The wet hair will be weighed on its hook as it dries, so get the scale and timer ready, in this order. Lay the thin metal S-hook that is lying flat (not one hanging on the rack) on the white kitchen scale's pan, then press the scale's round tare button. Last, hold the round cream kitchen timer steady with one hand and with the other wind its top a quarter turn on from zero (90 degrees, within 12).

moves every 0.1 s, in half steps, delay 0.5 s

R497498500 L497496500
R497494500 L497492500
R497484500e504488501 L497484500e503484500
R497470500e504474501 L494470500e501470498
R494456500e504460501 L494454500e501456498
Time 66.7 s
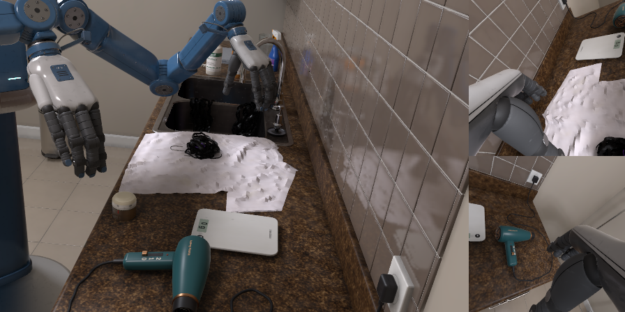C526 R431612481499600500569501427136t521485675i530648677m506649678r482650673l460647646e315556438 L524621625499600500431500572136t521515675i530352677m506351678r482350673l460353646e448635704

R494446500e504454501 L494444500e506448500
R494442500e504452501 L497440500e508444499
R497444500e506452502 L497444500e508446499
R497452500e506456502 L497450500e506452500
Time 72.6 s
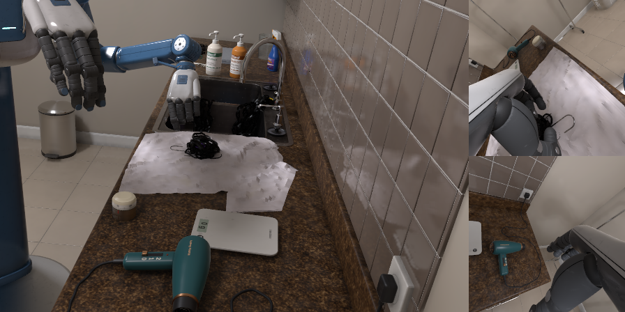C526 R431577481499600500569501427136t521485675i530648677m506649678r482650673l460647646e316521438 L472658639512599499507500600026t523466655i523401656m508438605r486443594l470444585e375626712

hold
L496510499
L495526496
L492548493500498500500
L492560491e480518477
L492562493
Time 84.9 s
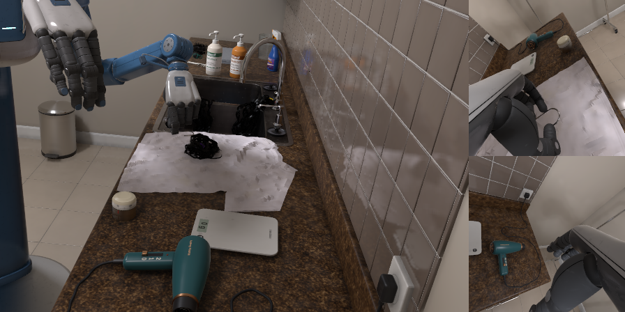C526 R431577480499600500569501427136t521485675i530648677m506649678r482650673l460647646e316521438 L470653613499600501474499596015t525459654i525409656m509437593r486440584l469443576e382637695

L549498394498486496500e554514404
L549498394498486496500
L549498394497484497500
L548496393495484496500
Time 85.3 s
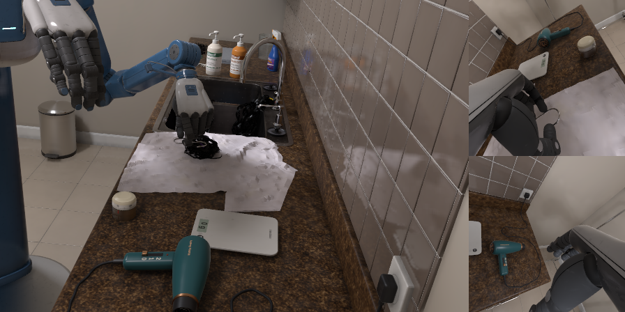C526 R431577481499600500569501427136t521485675i530648677m506649678r482650673l460647646e316521438 L480653591499600501463499593015t525459654i525409656m509437593r486440584l469443576e398643679

L548496393495484496500e537498397
L549498394498486496500e535494395
L549498394498486496500
L551500393498484496500
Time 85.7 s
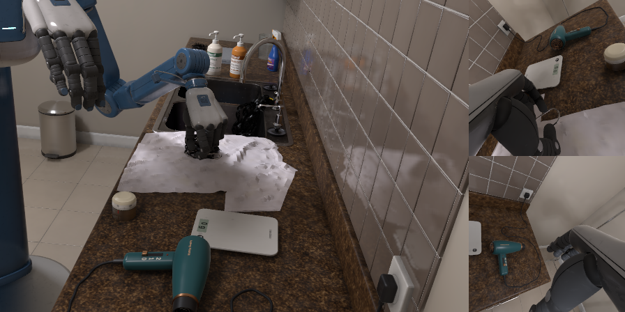C526 R431577480499600500569501427136t521485675i530648677m506649678r482650673l460647646e316521438 L491653570499600501454498589015t524459654i525409656m509437593r486440584l469443576e410645660

L548504393498484496500
L545518396498486496500e545472436
L544534403497486495500e540474450
L540558421497488495500
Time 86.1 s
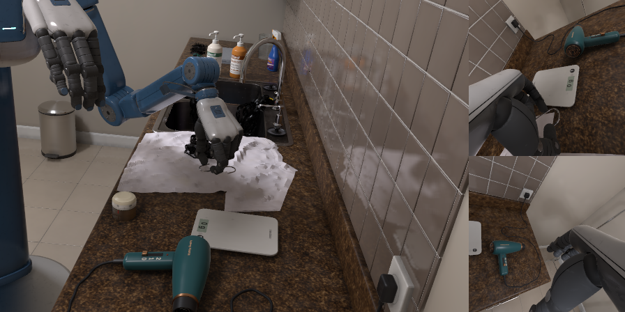C526 R431577480499600500569501427136t521485675i530648677m506649678r482650673l460647646e316521438 L502652548498600501445498583015t524459654i525409656m509437593r486440584l469443576e419644640

L528574434495492496500e510488467
L515578458495494496500e513492498
L507568480e506498508
L500552494
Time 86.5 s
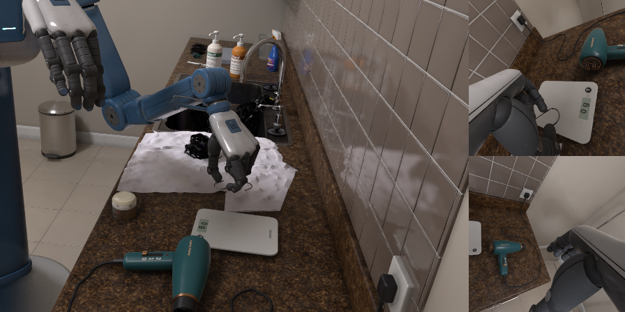C526 R431577480499600500569501427136t521485675i530648677m506649678r482650673l460647646e316521438 L513654527498600501436498577015t525459654i525409656m509437593r486440584l469443576e428640622

L496536499497500497500
L496520502
L496508502
hold
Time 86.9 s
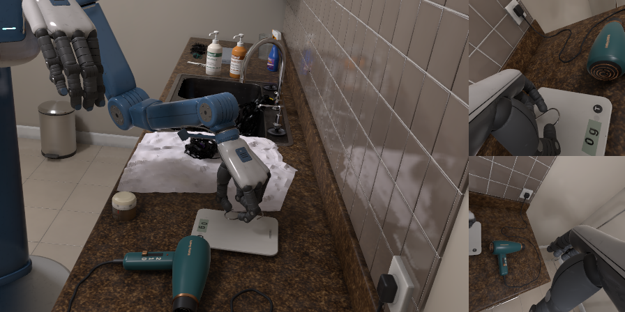C526 R431577480499600500569501427136t521485675i530648677m506649678r482650673l460647646e316521438 L520667513499600502431498572015t525459654i525409656m509437593r486440584l469443576e433636617

hold
hold
hold
Lt500497499i500503499m500500501
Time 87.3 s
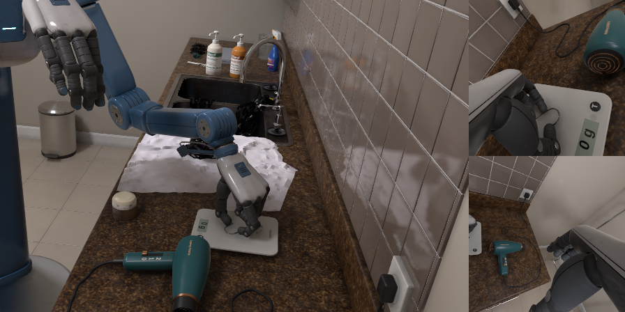C526 R430577480499600500569501427136t521485675i530648677m506649678r482650673l460647646e316521438 L520675512500600501431499572015t525459654i525409656m509437593r486440584l469443576e432637618

Lt500499500i500501500
Lt500501500i500499500m500500499
Lm500500499
Lt500501500i500499500
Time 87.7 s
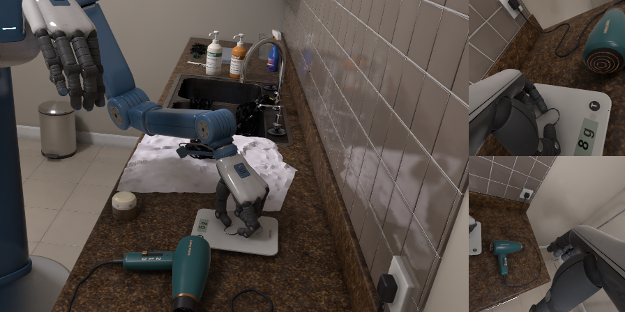C526 R431577480499600500569501427136t521485675i530648677m506649678r482650673l460647646e316521438 L520675512500600500431500572015t525459654i525409656m509437593r486440584l469443576e432637618

Lt500502500i500498500
Lt499504500i499496500
Lt499506500i499492500m500501504r500501503l500501502
Lt500504500i499492500m500501507l500501505
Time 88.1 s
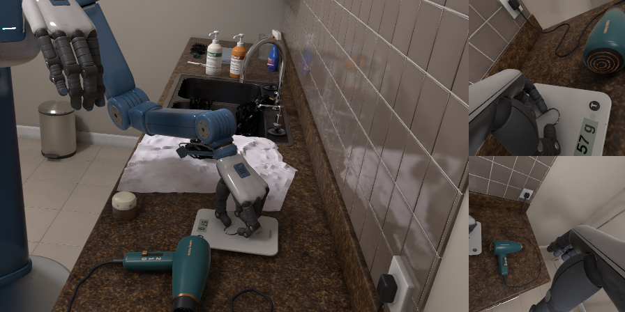C526 R431577480499600500569501427136t521485675i530648677m506649678r482650673l460647646e316521438 L520675512500600500431500572016t524460655i524409656m509437594r486440584l469443576e432637618

Li499494500m500500508l501501505
L499494502m500500507r500500503l501501505
L499484502i500499501
L497468500i500501501m499500503r500500503l500500503
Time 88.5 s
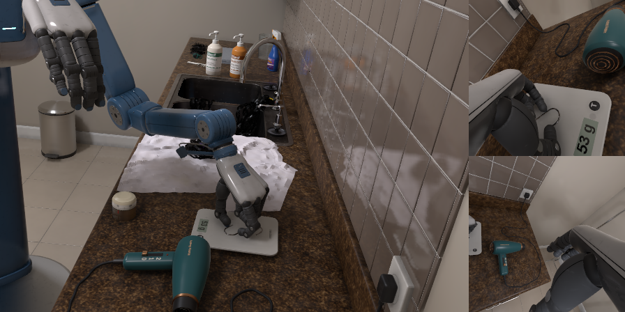C526 R431577480499600500569501427136t521485675i530648677m506649678r482650673l460647646e316521438 L520675512500600500431500572019t524462654i524406656m509437593r486440584l469443576e432637618

L487448497500498500500t499499500i500503500r500500503
L475434492500496500500m500500501
L456428483500492500500r500501502
L440432474500490500500e510492488
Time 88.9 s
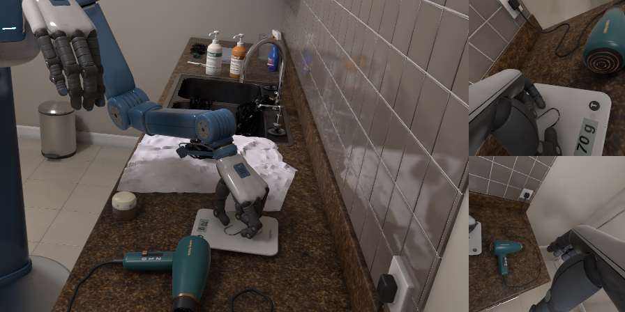C526 R431577480499600500569501427136t521485675i530648677m506649678r482650673l460647646e316521438 L520675512500600500431500572027t524466654i523398656m509438602r486441588l470444582e432637618

L427454468502488501500r500501502e505494488
L428478470502488501500e504496493
L439496473500490503500e505496494
L456498483502494501500e507496495
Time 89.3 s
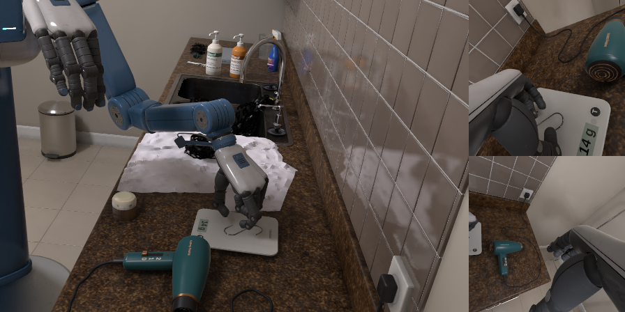C526 R431577480499600500569501427136t521485675i530648677m506649678r482650673l460647646e316521438 L518667511500600500430500571025t523466654i523400656m509438605r486441592l469444585e432637617

L478498492e505496491
hold
L499498502
hold
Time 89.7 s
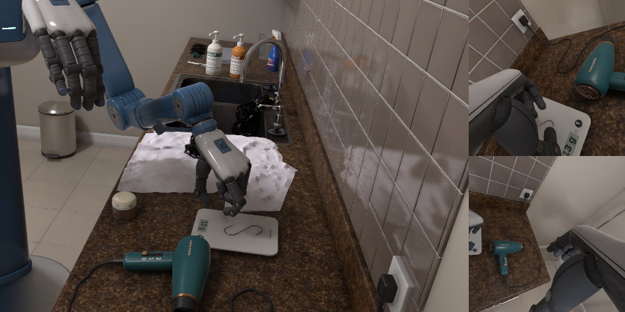C526 R430576480499600500569501427136t521484675i530648677m506649678r482650673l460647646e316521438 L506657506501600499424501565025t523465654i523401656m509438605r486443594l469444585e431637616

hold
hold
Lt501500500
Lt518491504i500489504m499500508r500501502
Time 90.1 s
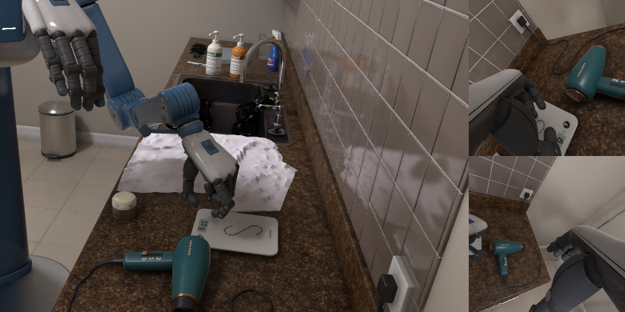C526 R430577480499600500569501427136t521485675i530648677m506649678r482650673l460647646e316521438 L500657503501600500422500563025t523465654i523401656m509438605r486443594l469444585e431637617

Lt551466500i500457511m498485545r499500524l501501509
Lt566440483i503424500m496424571r494462568l495489542
Lt548423462i509416475m498363537r490388563l481440561
Lt506423450i511452477m500369485r491364516l471391527
Lt483448465i510484488r496402473l480405493
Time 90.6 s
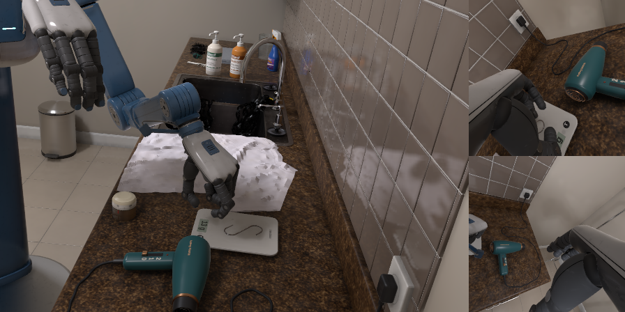C526 R430577480499600500569501427136t521485675i530648677m506649678r482650673l460647646e316521438 L500657503500600500422500563025t525465655i523400656m509438606r486443594l469444585e432637616

Lt487479485i506493494m501486488r500474485l494461485
Lt496499502i498510511m500512510r500498498l498491493
Lt498522515i488552534m498570531r501536521l501508506
Lt484541519i487598539m500628500r505596515l509553517
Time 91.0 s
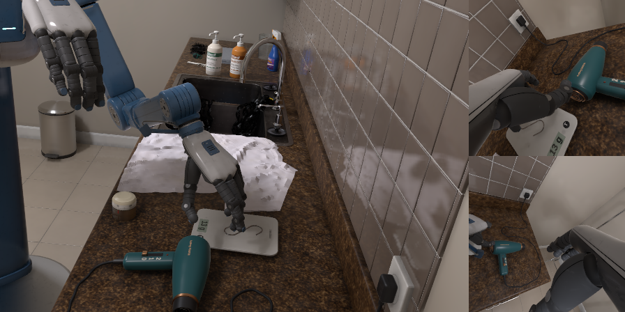C526 R430577480499600500569501427136t521484675i530648677m506649678r482650673l460647646e316521438 L500657503500600500422500563053t600390630i529308649m505324674r477362673l453406647e432637616

Lt467557510i494605518m503622451r509627464l522600490
Lt457557493i499568501m504566429r508589428l523589449
Lt469537490i501528496m502517456r504532442l505546445
Lt484519495l506508470
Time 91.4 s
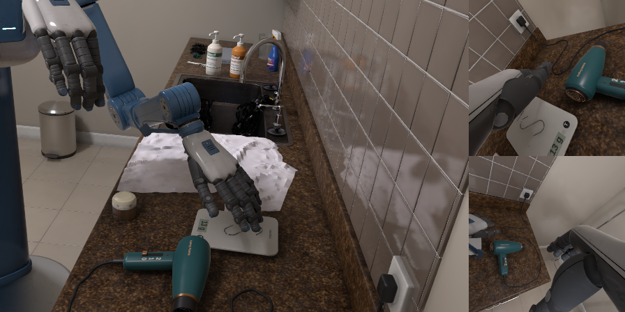C526 R430577480499600500569501427136t521484675i530648677m506649678r482650673l460647646e316521438 L500657503500600500422500563033t584358609i534308651m506299659r476307651l442336631e432637617

Lt495505497i500503499m500501497r500500492l504500492
L497500500t498503498i500505499r500499494l502499494
L494508498t498503498i501505498
L491522495t497502499i501504499
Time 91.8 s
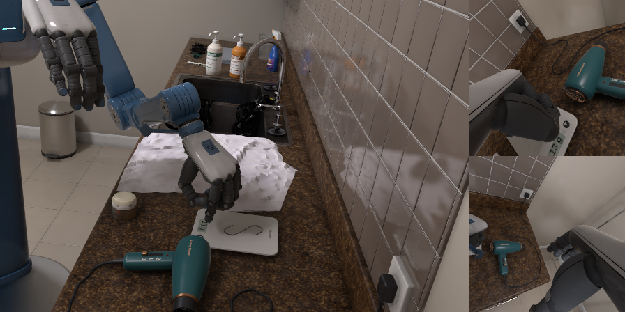C526 R430577480499600500569501427136t521485675i530648677m506649678r482650673l460647646e316521438 L500657503500600500422500563000t542425620i523422680m509437613r485443608l462445605e432637616

L489538491
L488546490i500502500
L489544491i500501500
L494536498
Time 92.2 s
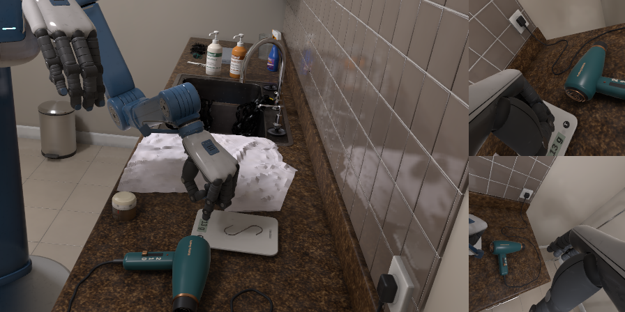C526 R430577480499600500569501427136t521485675i530648677m506649678r482650673l460647646e316521438 L500658503500600500422500563000t532436615i524429678m509438606r486443594l468445586e432637616

L497524500
L497518503
L497510503i499500500
L497508503i499500500
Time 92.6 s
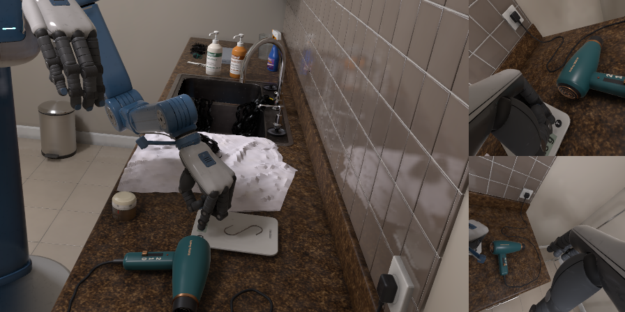C526 R430577480499600500569501427136t521485675i530648677m506649678r482650673l460647646e316521438 L499666501500600501422499563000t530437614i525432677m509438606r486443594l468445585e429638616

L497494503i500499500
L497474503i500498501
L490448505
L485430508
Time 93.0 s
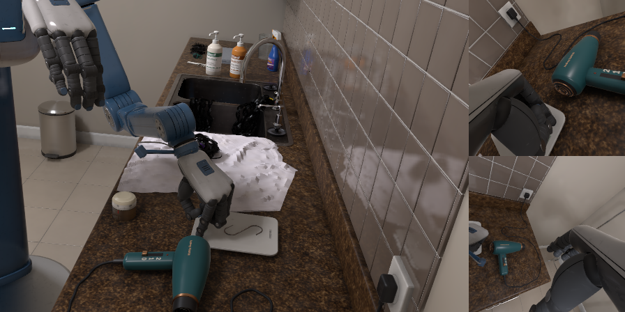C526 R430576480499600500569501427136t521485675i530648677m506649678r482650673l460647646e316521438 L499670501500600500422500563000t530437614i525433676m509438606r486443594l468445585e428639617

L480434511
L484450510
L488474505i499499500
hold
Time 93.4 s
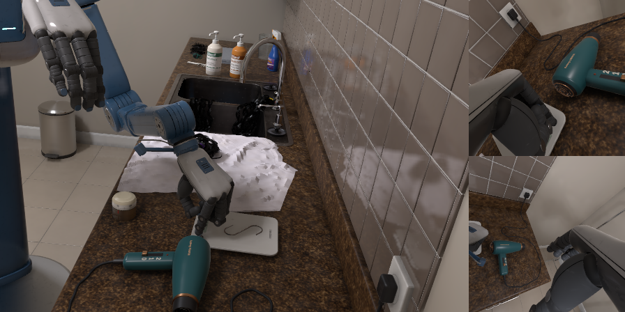C526 R431577480499600500569501427136t521485675i530648677m506649678r482650673l460647646e316521438 L498667501500600500422500563000t530438614i525434676m509438606r486443594l468445585e428639617

hold
hold
Li500498501
hold
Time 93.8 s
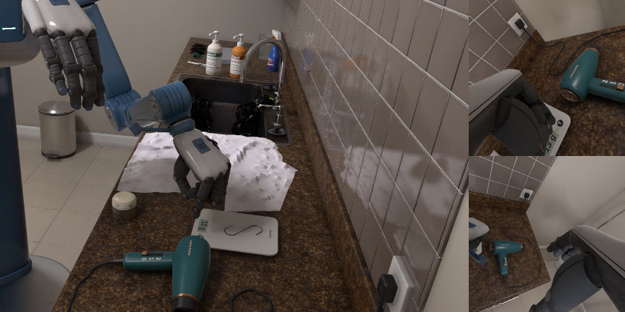C526 R430576480499600500569501427136t521484675i530648677m506649678r482650673l460647646e316521438 L495656502501600500422501563000t530438614i525433676m509438606r486443594l468445585e429638616

Li500497501
L499496504
hold
hold
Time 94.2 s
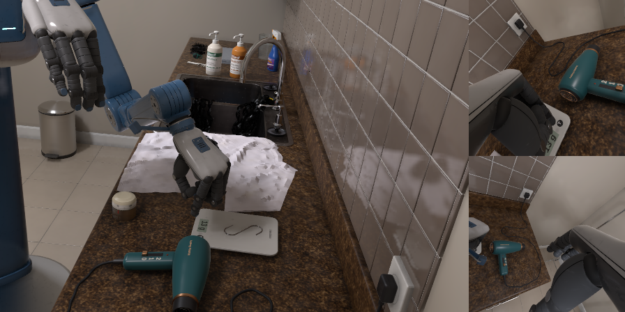C526 R431577480499600500569501427136t521485675i530648677m506649678r482650673l460647646e316521438 L495656502500600500422500563000t530438614i525435676m509438606r486443594l468445585e429638616

hold
Lt500499503i499496501
Lt499500521i497476505
Lt496523552i496451506l501500500
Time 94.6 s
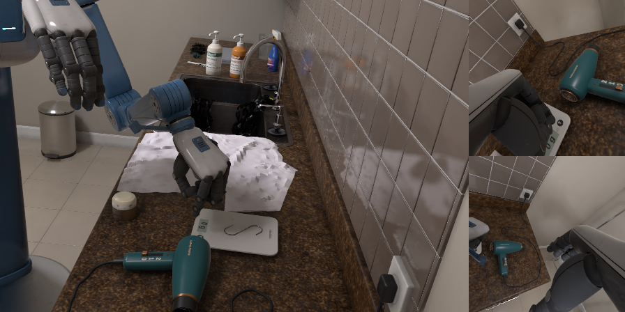C526 R430577480499600500569501427136t521485675i530648677m506649678r482650673l460647646e316521438 L495656503500600500422500563000t530438614i525432677m509438606r486443594l468445585e429638616

Lt493563556i498438500
Lt494570534i500449494l501499500
Lt497549507i501470494l501499500
Lt499521497
Li500496499l501500500
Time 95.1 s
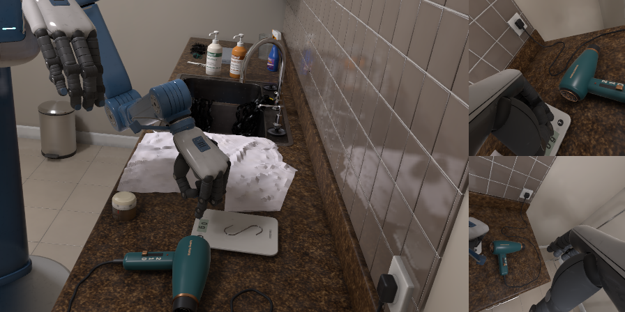C526 R430577480499600500569501427136t521485675i530648677m506649678r482650673l460647646e316521438 L495656503500600500422500563000t529437630i522415681m509438606r486443594l468445585e429638616

hold
hold
L492496512495500503500t500493501i500502500
L483494525491500508500t500489501i500504501
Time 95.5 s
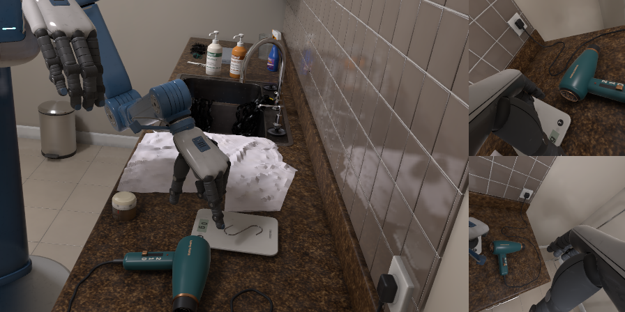C526 R430577480499600500569501427136t521485675i530648677m506649678r482650673l460647646e316521438 L495656503500600500422500563094t522511677i522354677m509438606r486443594l469444585e429638616

L472492542485500514500t500488501i500506501
L464488554480502517500t499489500i499505499
L456490565476504522500t499490500i499505498
L454490571473504525500t500490500i500505498
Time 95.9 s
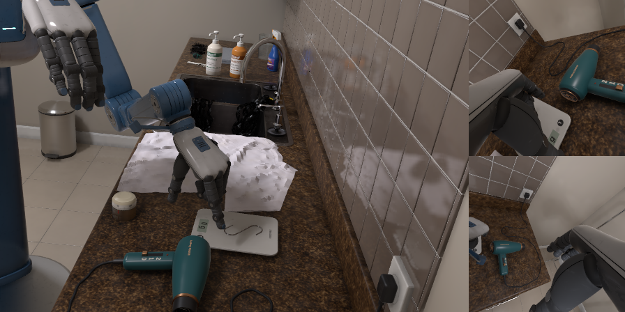C526 R430577480499600500569501427136t521484675i530648677m506649678r482650673l460647646e316521438 L495656503500600500422500563098t522515675i522354677m509438606r486443594l470445585e429638616

L454492571472502526500t500490500i500506499
L453492570472502526500t500490500i500508500
L450494570472504526500t500496500i500509500
L450496570474504527500t500497500
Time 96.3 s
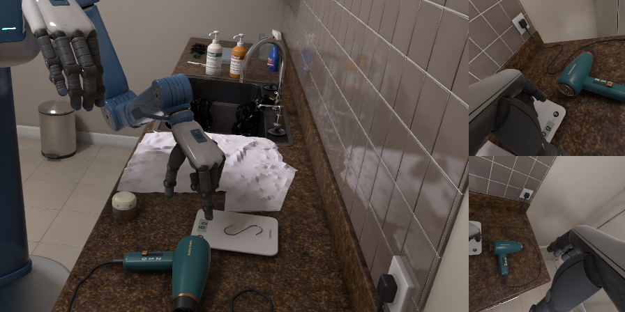C526 R430577480499600500569501427136t521485675i530648677m506649678r482650673l460647646e316521438 L489654510491599488423500563075t521499677i521366679m509438606r486443594l470445585e424642624

L446504565474504527500i500506500
L442514558474504527500t500497500i500505500m500500499
L438526550473504525500t501485499i501515499m500500496r500500497l500500497e428504562
L439536537475502523500t500499500i500502500m501500500r501500500l501500500e447494573
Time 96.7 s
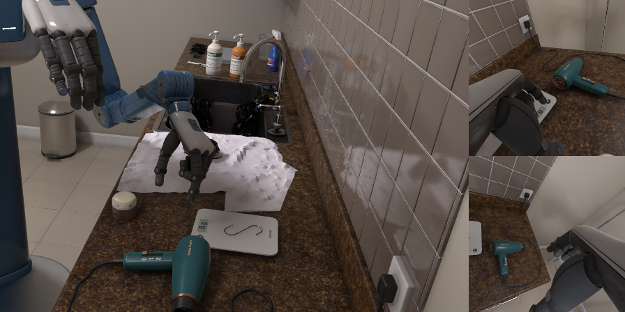C526 R430577480499600500569501427136t521485675i530648677m506649678r482650673l460647646e316521438 L478652523475592470424501565058t521486677i521375678m509438606r486443594l470445585e413646640

L449536522481502518500t500504500i500496500m500500502r500500501e465492559
L464530511490502512500m500500502l500500501
L482516503
hold
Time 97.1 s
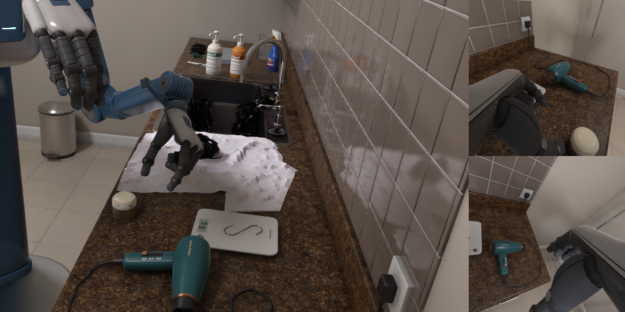C526 R431577480499600500569501427136t521485675i530648677m506649678r482650673l460647646e316521438 L467653535459579454425500566051t521483677i521384678m509438605r486443594l470445585e399649655

L497498500499500502500
hold
hold
hold
